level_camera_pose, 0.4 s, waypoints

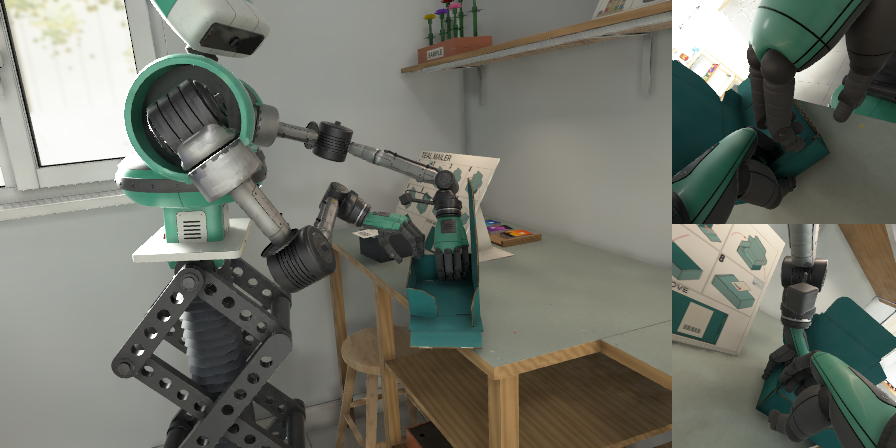R 140 352 1120, 33 94 -3, 92 -33 -20, 36, tips 15 23 124, 21 79 126, 4 71 125, -12 71 122, -28 73 109. L 224 407 1107, 4 99 13, 21 -13 97, 3, tips 16 -36 124, 21 -54 123, 4 -55 123, -12 -55 122, -28 -57 109. Base. Camera 422, -2 23 97, 100 9 0
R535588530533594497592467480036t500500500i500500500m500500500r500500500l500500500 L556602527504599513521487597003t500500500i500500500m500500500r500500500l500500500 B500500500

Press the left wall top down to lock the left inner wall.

R535593530527596496594473481020t500501501i499466492 L556603527503599514521486597000t504464481i499513494m501506497r501505498
